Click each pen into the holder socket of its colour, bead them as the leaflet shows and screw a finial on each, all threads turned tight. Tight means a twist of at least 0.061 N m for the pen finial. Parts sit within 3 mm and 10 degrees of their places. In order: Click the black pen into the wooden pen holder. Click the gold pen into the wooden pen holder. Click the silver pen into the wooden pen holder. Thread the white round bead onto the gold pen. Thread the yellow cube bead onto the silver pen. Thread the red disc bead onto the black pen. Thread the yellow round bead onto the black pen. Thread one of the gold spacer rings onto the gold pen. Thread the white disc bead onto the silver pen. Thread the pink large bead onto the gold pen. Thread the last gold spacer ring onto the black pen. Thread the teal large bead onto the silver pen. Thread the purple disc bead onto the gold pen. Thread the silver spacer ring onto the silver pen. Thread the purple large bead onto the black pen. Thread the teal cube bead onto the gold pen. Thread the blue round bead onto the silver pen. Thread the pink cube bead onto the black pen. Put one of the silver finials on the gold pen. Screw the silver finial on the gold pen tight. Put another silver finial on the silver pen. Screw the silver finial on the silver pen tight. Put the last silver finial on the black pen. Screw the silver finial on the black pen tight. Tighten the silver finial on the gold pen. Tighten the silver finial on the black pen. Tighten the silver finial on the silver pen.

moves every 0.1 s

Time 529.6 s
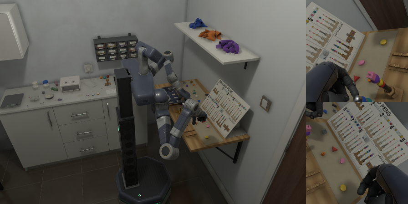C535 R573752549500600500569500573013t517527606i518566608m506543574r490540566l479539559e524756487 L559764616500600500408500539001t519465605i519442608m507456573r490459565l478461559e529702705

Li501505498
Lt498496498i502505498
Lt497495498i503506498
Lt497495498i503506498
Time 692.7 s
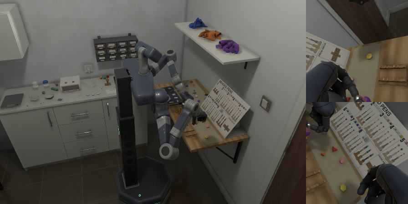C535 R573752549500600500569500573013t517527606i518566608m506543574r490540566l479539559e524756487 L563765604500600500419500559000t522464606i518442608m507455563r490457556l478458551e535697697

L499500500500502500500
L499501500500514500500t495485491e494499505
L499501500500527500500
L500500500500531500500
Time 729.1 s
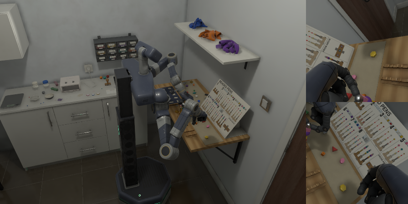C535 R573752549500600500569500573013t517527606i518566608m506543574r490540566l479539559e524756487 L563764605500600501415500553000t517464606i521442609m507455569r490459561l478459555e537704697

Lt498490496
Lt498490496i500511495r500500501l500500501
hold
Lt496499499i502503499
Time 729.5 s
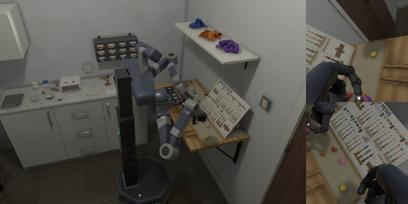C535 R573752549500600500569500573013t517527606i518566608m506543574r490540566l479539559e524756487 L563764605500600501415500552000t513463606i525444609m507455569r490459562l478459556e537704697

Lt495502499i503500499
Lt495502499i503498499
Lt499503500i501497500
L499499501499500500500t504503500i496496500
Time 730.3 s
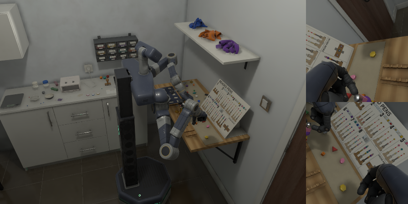C535 R573752549500600500569500573013t517527606i518566608m506543574r490540566l479539559e524756487 L563765605500600500415500553005t519467605i518439608m507455569r490459562l478459556e537704698

Lt501491498i501510497
Lt500490497i501511496
Lt498492497
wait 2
Li502510495
Lt498492496
hold
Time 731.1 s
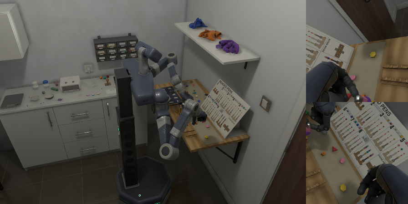C535 R573752549500600500569500573013t517527606i518566608m506543574r490540566l479539559e524756487 L563764605500600500415500553000t517464606i518442608m507455569r490459562l478459556e537704697

Lt498491496i503510495
hold
hold
Lt499502500i501499500
Lt498503500i501496500
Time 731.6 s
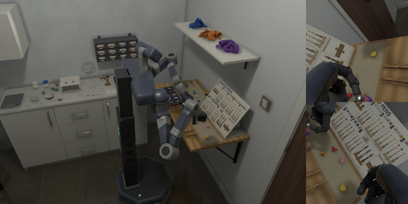C535 R573752549500600500569500573013t517527606i518566608m506543574r490540566l479539559e524756487 L563765605500600500415500552000t515464606i522443608m507455569r490459562l478459556e537704698

hold
Lt501503500i499497500
Lt504502500i496498500
Lt506501500i495499500
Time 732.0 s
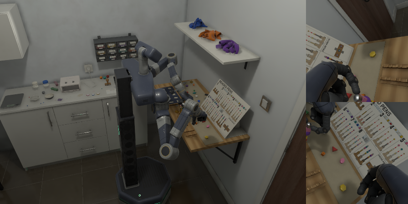C535 R573752549500600500569500573013t517527606i518566608m506543574r490540566l479539559e524756487 L563765605500600500415500553005t515467606i522438608m507455569r490459562l478459556e537704697

Li497501499
Lt502497499i499504499
Lt501493497i501509497
Lt500490497i501511497
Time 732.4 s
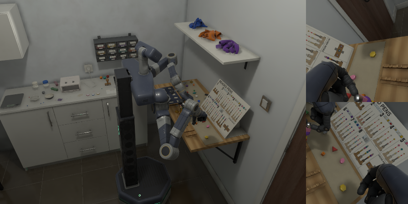C535 R573752549500600500569500573013t517527606i518566608m506543574r490540566l479539559e524756487 L563765605500600500415500553002t519465605i519441607m507455569r490459562l478459556e537704697

Lt498492497i501510496
hold
hold
Lt499492496
Li502509495
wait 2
Lt499492496
hold
Lt501493497i502507496
Lt500498498i502502498
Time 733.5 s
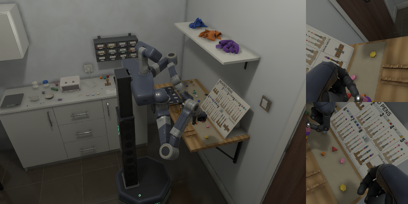C535 R573752549500600500569500573013t517527606i518566608m506543574r490540566l479539559e524756487 L563764605500600500415500553000t517464606i519442608m507455569r490459562l478459556e537704697

Lt499503500i502497500
Li501496500
L498500500t500503500i500497500
Li499498500
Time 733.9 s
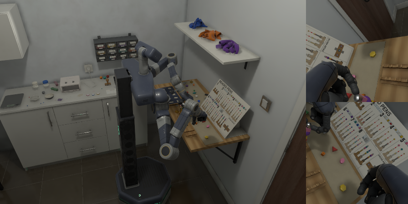C535 R573752549500600500569500573013t517527606i518566608m506543574r490540566l479539559e524756487 L563765605500600500415500553005t516467606i521439608m507455569r490459562l478459556e537704697

Lt502501500i498499500
Lt500501500i499500500
Lm500500501
Lt500502501i499499500m500501504r500500502l500500501
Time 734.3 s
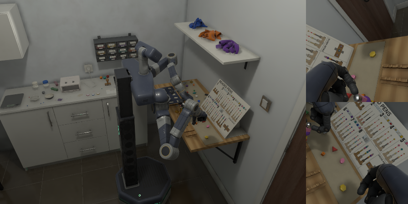C535 R573752549500600500569500573013t517527606i518566608m506543574r490540566l479539559e524756487 L563765605500600500415500553006t517468605i519438608m507455570r490459562l478459556e537704697

Lm500501504l500500502
Lt500496501i499505500m500501504r500501504l501502503
Lt500495500i500505500
Li500505500
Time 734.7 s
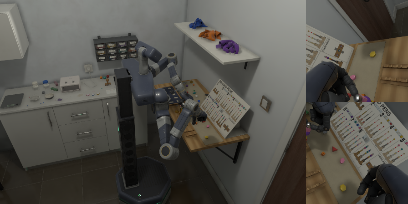C535 R573752549500600500569500573013t517527606i518566608m506543574r490540566l479539559e524756487 L563765605500600500415500553002t517465606i518441608m507456574r490460566l479461560e537704697

Li500500499
Lt501499498i501504497r500500499
Lt501492495i502510494m500500497r500500497l500500498
Lt502486492i503516491l501500497
Lt502485492i503516491m500500497r500500497
Lt502485491i503517490m500500497r500500497l501499497
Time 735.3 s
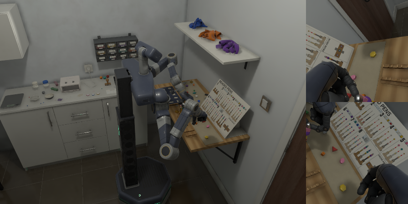C535 R573752549500600500569500573013t517527606i518566608m506543574r490540566l479539559e524756487 L563765605500600500415500553000t518464606i519442608m507456571r490460563l479461557e537704697

Lt502484491m500500497r500500497
Lm500500497r500500497l500500498
Lm500500497r500500497l500500498
hold
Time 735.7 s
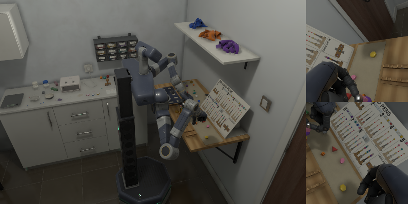C535 R573752549500600500569500573013t517527606i518566608m506543574r490540566l479539559e524756487 L563765605500600500415500553000t518464606i519442608m507456567r490460559l479461554e537704698

Li503517489m500500497r500499497l500499498
hold
Lm500500497l500499498
L499500501m500499498r499499499
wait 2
Lr500499499l500499499
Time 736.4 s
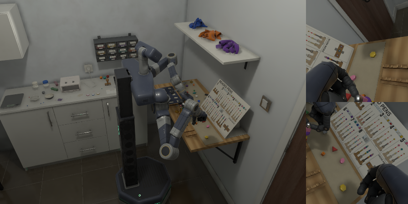C535 R573752549500600500569500573013t517527606i518566608m506543574r490540566l479539559e524756487 L563765605500600500415500553000t517464606i518443608m507455563r490458556l478459551e537704698

hold
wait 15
L498500501500501500500
L498500501500503500500
L499500500500504500500
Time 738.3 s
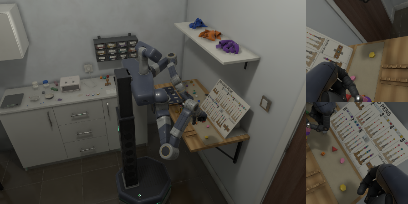C535 R573752549500600500569500573013t517527606i518566608m506543574r490540566l479539559e524756487 L563765605500600500417500555000t518464606i518443608m507455563r490458556l478458551e537705698

L499500501500504500500
L498500501500504500500
L498500500500504500500
L498500500500504500500
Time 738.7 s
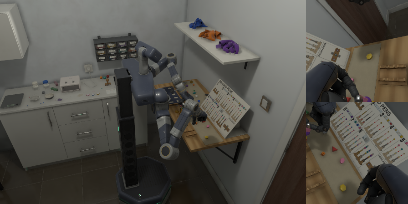C535 R573752549500600500569500573013t517527606i518566608m506543574r490540566l479539559e524756487 L563765605500600500420500560000t518464606i518443608m507455563r490458556l478458551e536706699

L498500501501504500500
L498500501501504500500
L498500500500504500500
L498500500500503500500
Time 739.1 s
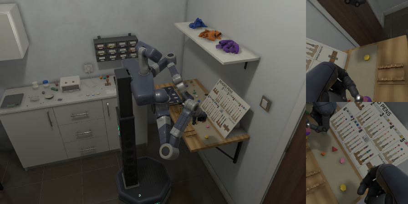C535 R573752549500600500569500573013t517527606i518566608m506543574r490540566l479539559e524756487 L563765605500600501424500565000t519464606i518443608m507455563r490458556l478458551e535706700

L498500501500504500500
L498500501500504500500
L498500500500504500500
L498500500500504500500
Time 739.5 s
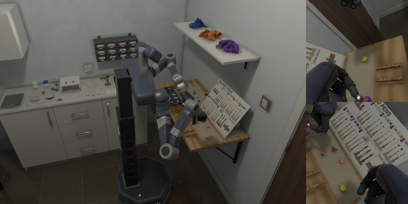C535 R573752549500600500569500573013t517527606i518566608m506543574r490540566l479539559e524756487 L563765605500600501428500569000t519464606i518443608m507455563r490458556l478458551e535707701

hold
L498500501500501500500
L498500500500502500500
hold
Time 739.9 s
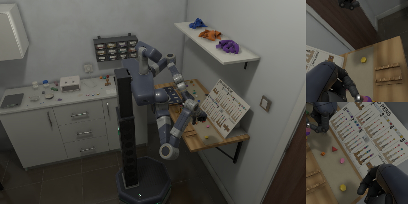C535 R573752549500600500569500573013t517527606i518566608m506543574r490540566l479539559e524756487 L563765605500600501429500571000t519464606i518443608m507455563r490458556l478458551e534707701

L498500501500501500500
L498500500500501500500
L498500500500502500500
hold
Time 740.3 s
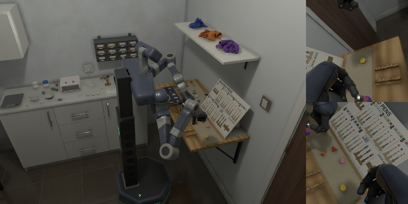C535 R573752549500600500569500573013t517527606i518566608m506543574r490540566l479539559e524756487 L563765605500600500431500572000t519464606i518443608m507455563r490458556l478458551e534708702

L498500500500501500500
L498500500500502500500
L498499501500500500500t499485490r500499500
hold
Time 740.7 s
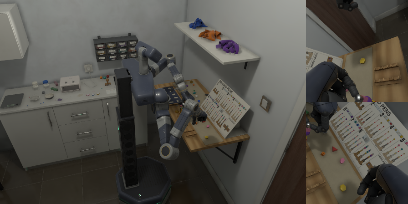C535 R573752549500600500569500573013t517527606i518566608m506543574r490540566l479539559e524756487 L563765605500600500431500572000t519464606i518443608m507455563r490457556l478458550e534708702

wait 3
Lt499490494i502512493
Lt500498499i501503499
Lt500501500i500499500
L499500500t501503500i500498500
L499500500t500504501i499496499
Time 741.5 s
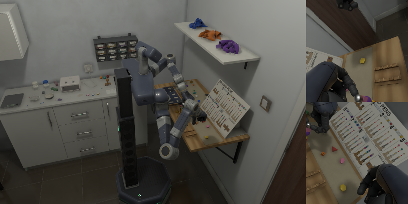C535 R573752549500600500569500573013t517527606i518566608m506543574r490540566l479539559e524756487 L563765605500600500431500572003t519466606i518441608m507455563r490457556l478458550e534708702

Lt500505500i499494500m500500501r500501501l500500501
Lt499509501i499490500m500501505r500502503l500501503
Li499493500m500502507r500503504l501503504
Lt499505500m500501507r500501506l500501504
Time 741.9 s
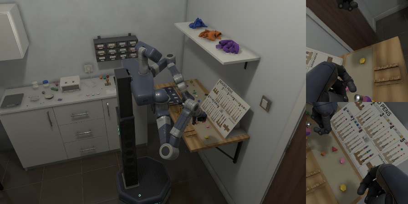C535 R573752549500600500569500573013t517527606i518566608m506543574r490540566l479539559e524756487 L563765605500600500431500572015t518475607i517431608m507457569r490459559l478460554e534708702

Lt499501500m500500506r500501504l500501502
Ll500500502
Lt499500500r500500502
Lm500500501r500500502l501500502
Lr500500502
Lr500500502l500500502
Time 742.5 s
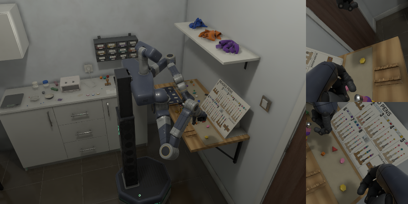C535 R573752549500600500569500573013t517527606i518566608m506543574r490540566l479539559e524756487 L563765605500600500431500572016t517475607i517431608m507457574r490460565l479461557e534708702

Lr500500502l500500502
hold
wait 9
L499499501500497500500
L499499501500495500500
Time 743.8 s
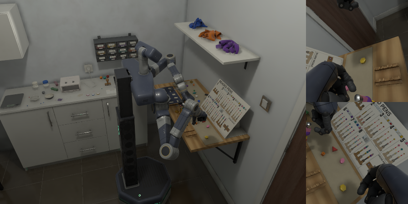C535 R573752549500600500569500573013t517527606i518566608m506543574r490540566l479539559e524756487 L564765605500600500430500571016t517475607i517431608m507457574r490460566l478461559e534708702

L499499500500494499500
L498500500500494499500
L498500501500495500500
L498500501500495500500
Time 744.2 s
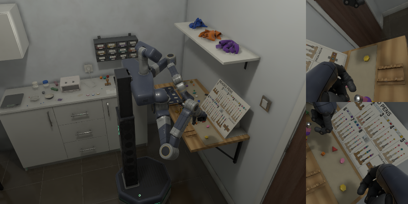C535 R573752549500600500569500573013t517527606i518566608m506543574r490540566l479539559e524756487 L563765605500600500424500565016t517475607i517431608m507457574r490460566l478461559e535707700

L499499501500494500500
L499499501500494500500
L499499501500494500500
L498500500500495500500e502495497
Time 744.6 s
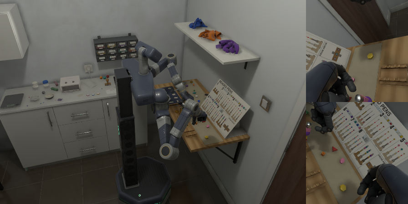C535 R573752549500600500569500573013t517527606i518566608m506543574r490540566l479539559e524756487 L563764605500600500418500558016t517475607i517431608m507457574r490460566l478461559e536706699

L498500500500495500500
L499500501500495499500
L499499501500496499500
hold
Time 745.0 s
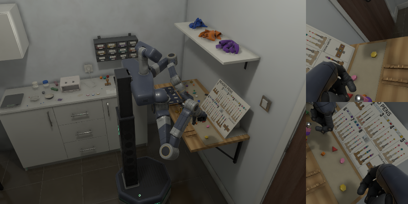C535 R573752549500600500569500573013t517527606i518566608m506543574r490540566l479539559e524756487 L563765605501600500414500552016t517475607i517431608m507457574r490460566l478461559e537705697

hold
hold
L498500501500499500500t500498499i500502499
L498501501500498501500t501494498i501505498m500500499r500500498l501500499
L498501500500496500500t500498499i500502499m499500500r500500499l501500500
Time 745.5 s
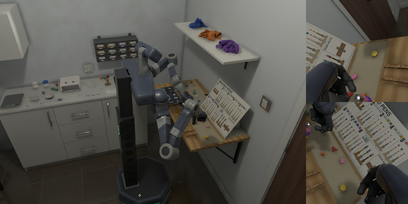C535 R573752549500600500569500573013t517527606i518566608m506543574r490540566l479539559e524756487 L563765605500600500413500550013t517473606i517433607m507457574r490460566l479461559e537705697

L499500500500495500500t501494499i501505499m500500498r500500498l500500499
L499500500500493500500t500501501i500500501m500500501r500500501l500500501
L498500500499491500500t500497499i500504499m500500499r500500499l500500499
L498501500500490500500t500503501i500498501m500500502r500500501l500500501
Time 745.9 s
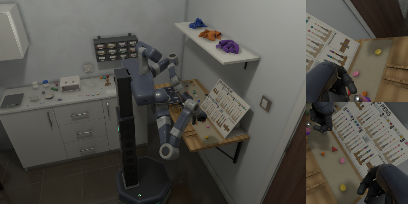C535 R573752549500600500569500573013t517527606i518566608m506543574r490540566l479539559e524756487 L563765605500600500409500541009t518470606i518436607m506457573r490460565l479461559e539705694

L498501501500489500500i500498501
L498500500500487500500e508496487
L498501500500486500500
L498501500500486500500
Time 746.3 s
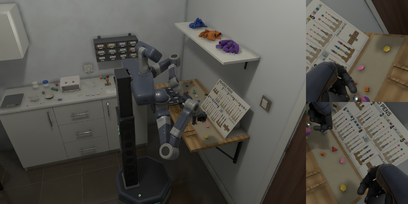C535 R573752549500600500569500573013t517527606i518566608m506543574r490540566l479539559e524756487 L563766605500600500403500522012t518472606i518434608m506457574r490460566l479461559e543704689

L498501501500487500500
L498501501500489500500e505495488
L498501501500491500500
L499500500500493500500
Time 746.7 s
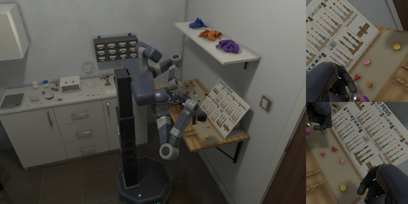C535 R573752549500600500569500573013t517527606i518566608m506543574r490540566l479539559e524756487 L562766605500600499400500505012t518472606i518434608m506457574r490460566l479461559e545702684

L498501500500495500500
L498504500500497500500
L498506501
L499504501
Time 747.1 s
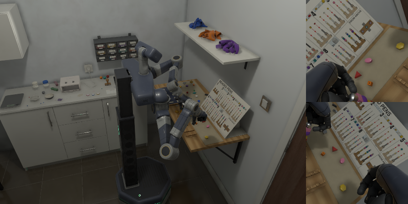C535 R573752549500600500569500573013t517527606i518566608m506543574r490540566l479539559e524756487 L562768604499600499400499500012t518472606i518434608m506457574r490460566l479461559e547703682

hold
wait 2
Lt500495500i500505500
L498499501501500499500
Li500505500
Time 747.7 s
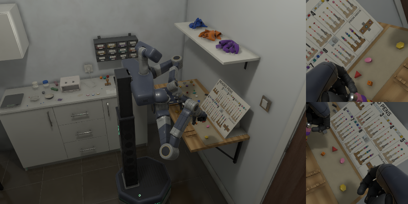C535 R573752549500600500569500573013t517527606i518566608m506543574r490540566l479539559e524756487 L562768605500600500400500500007t518469606i518437608m506457574r490460566l479461559e547703681

Lt500498500i501505500
Lt500499500i501505500
Lt500498500i500501500
Lt500497500
Lt500499500i500501499
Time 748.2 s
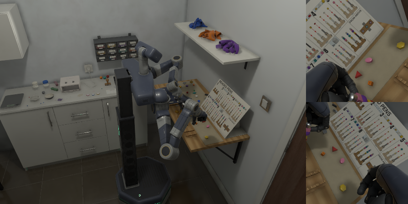C535 R573752549500600500569500573013t517527606i518566608m506543574r490540566l479539559e524756487 L562768605500600500400500500002t518466607i518440608m506457574r490460566l479461559e547703681

Lt500500499i501504498m500500499r500500499
Lt500499499i501505498m500500497r500500497l500500497
hold
Lt500498499m500500497r500500497l501500497
L498499500500497500500m500500497r500500497l501499498
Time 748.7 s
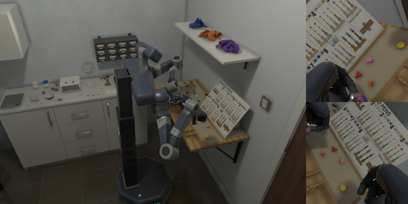C535 R573752549500600500569500573013t517527606i518566608m506543574r490540566l479539559e524756487 L562768605500600500400500500002t518466606i519441608m507457571r490460563l479461556e547703681

L498499500500482500500m500500497l501499498
L497500501500470500500m500500497r500499498e512502468
L497500500500478500500m500500497l500500498
hold
